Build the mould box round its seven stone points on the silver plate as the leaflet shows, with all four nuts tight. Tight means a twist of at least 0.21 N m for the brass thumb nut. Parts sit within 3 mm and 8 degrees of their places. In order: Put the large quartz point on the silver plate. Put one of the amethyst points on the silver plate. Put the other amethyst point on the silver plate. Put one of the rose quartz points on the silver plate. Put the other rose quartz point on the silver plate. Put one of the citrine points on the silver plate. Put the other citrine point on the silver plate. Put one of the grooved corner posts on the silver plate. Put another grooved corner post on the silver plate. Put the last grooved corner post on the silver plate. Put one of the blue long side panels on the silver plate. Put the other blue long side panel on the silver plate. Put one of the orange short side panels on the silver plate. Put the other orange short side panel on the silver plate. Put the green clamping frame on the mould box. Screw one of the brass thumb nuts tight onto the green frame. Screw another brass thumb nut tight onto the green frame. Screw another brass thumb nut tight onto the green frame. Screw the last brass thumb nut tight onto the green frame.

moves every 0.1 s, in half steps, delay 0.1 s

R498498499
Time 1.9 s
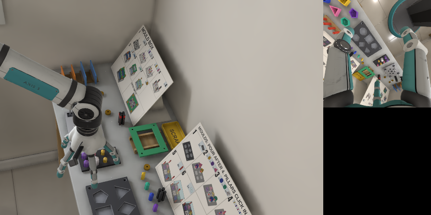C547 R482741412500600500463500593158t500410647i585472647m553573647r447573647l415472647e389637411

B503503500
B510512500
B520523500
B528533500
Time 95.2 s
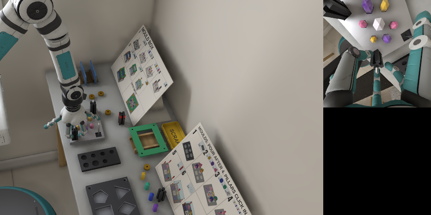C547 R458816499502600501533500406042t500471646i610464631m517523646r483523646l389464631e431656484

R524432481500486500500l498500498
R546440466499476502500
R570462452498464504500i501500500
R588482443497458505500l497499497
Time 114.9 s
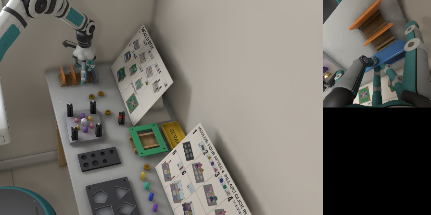C547 R457807587501600500593499536003t500492646i595469643m506508647r494508647l402468641e419675519

R530456407500502500500l504501502
R530458407499502502500
R529460406499502502500
R530462404l503501501
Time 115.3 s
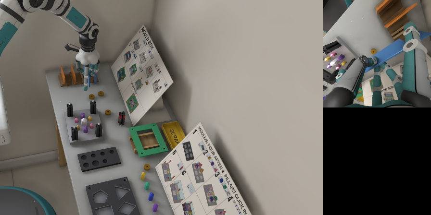C547 R462799570500600500594500534002t500492646i594469644m506508647r494508647l405469643e420665510

R531468403498502499500
R533472402498504499500l503501501
R533476402l503501501
R531480401
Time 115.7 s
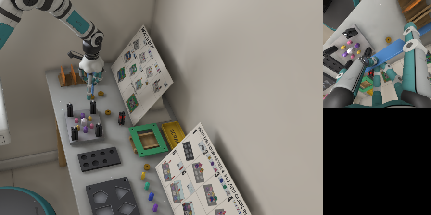C547 R470792547500600500595500532002t500492646i594469644m506508647r494508647l409470644e421654494

R531482398500502500500
R531488401
R527508414498502499500
R520530434
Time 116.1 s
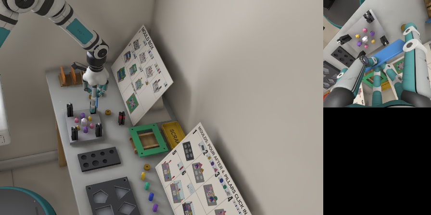C547 R476789528500600501595500531002t500492646i594469644m506508647r494508647l411471645e422650485

R511540463
R503536486
R500520496
hold
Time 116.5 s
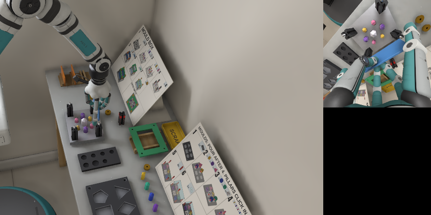C547 R479797519500600500595500531002t500492646i594469644m506508647r494508647l411471645e428653485

R499498497
hold
hold
R499502497502502501500
R499506497
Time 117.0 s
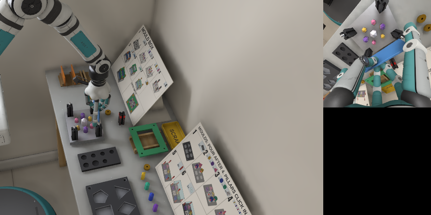C547 R479798519500600500595500531002t500492646i594469644m506508647r494508647l411471645e428654485

R499508497
R499510497
R499510497
R499508497502500501500
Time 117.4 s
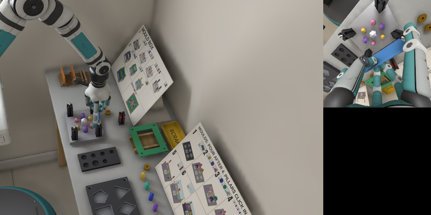C547 R479800519500600500595500530002t500492646i594469644m506508647r494508647l411471645e429654485

R498508499
R499508497
R499508497
R499508497
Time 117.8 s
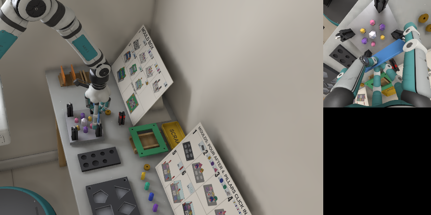C547 R479802519499600501595500530002t500492646i594469644m506508647r494508647l411471645e430656486

hold
hold
hold
hold
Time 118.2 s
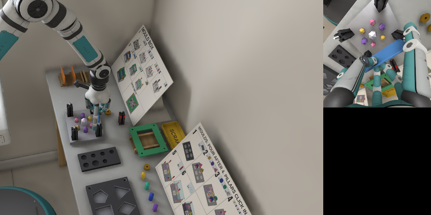C547 R479803519499600501595500530002t500492646i594469644m506508647r494508647l411471645e431657486

R499522497
R499544497
R499550497
R498542499
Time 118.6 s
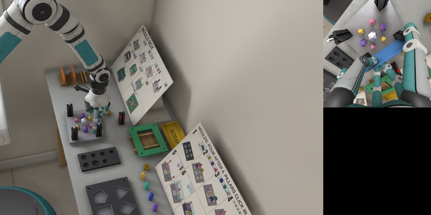C547 R479810519499600501595500530002t500492646i594469644m506508647r494508647l411471645e434660488

R498532499
R497522496t501517489i501500499m491487490r510486489
hold
hold
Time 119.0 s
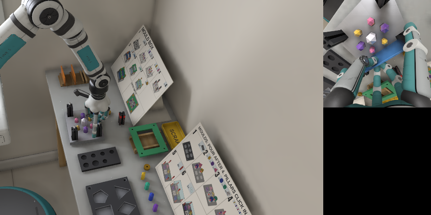C547 R479816519499600501595500530002t500492646i594469643m506508647r494507647l411471645e438665491

R499498497t501517489i498501501
hold
Rt501513492m493490493r508489492
Rt500504498i501500500m498496498r503496498
Rt500499500i502499499m500501500r500501500
hold
Rt500500499m500501499r499501499
Rt500500499m500501499
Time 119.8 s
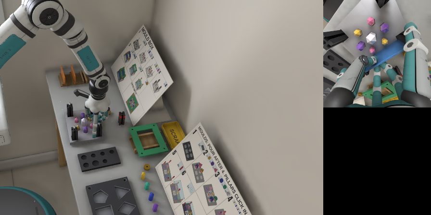C547 R479816519499600501595500530007t500490647i594469643m507509647r493509647l411471645e438665491

Rt500497499i501500499m502502499r498502499l498500499
Rt500492500i507498496m503505500r497504500l491497495
Rt500489500i511496492m505507500r495507500l487496493
Rt500492500i512496492m503505500r496506500l483494489
Rt500497500i509497493l486495490
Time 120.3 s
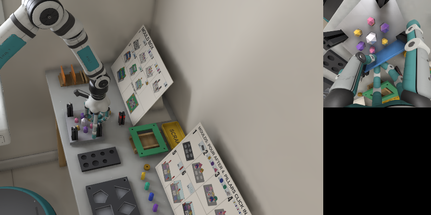C547 R479816519499600501595500530017t500483646i600468640m510513646r491512647l404469641e438665491

Ri509497493l490497493
R498494499l493498495
R498476499l496499497
R499452502i504499496
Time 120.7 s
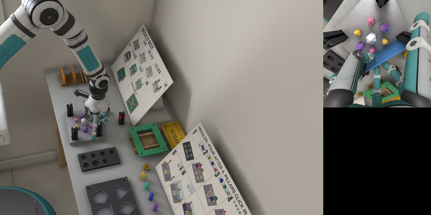C547 R479816519499600501595500530024t500480646i609464633m512516646r488516646l389464631e438664491

R495436522
R491436550
R486454579500498500500i504499496
R483476598500496500500i504499496
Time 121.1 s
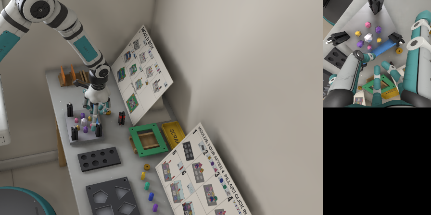C547 R478803527500600501595500530024t500480646i610464632m512516646r488516646l388464630e429658491

R481490606500496500500
R481494606500496500500
R481498606
R481504606500498500500
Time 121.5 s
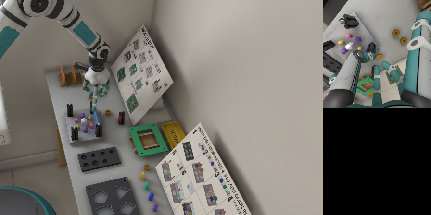C547 R475801547500600500595500533024t500480646i611464631m512516646r488516646l388464630e427661499

R481510606500496500500
R481512606
R479516605503498499500
R480518603503498499500
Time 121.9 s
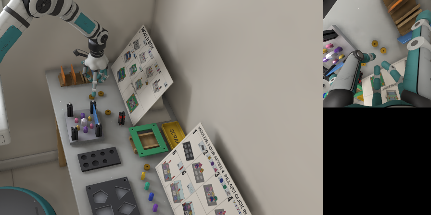C547 R471803571500600499594500535024t500480646i611464631m512516646r488516646l388464630e425671512

R483520598502496501500
R483518589
R485514569501498498500
R490508547
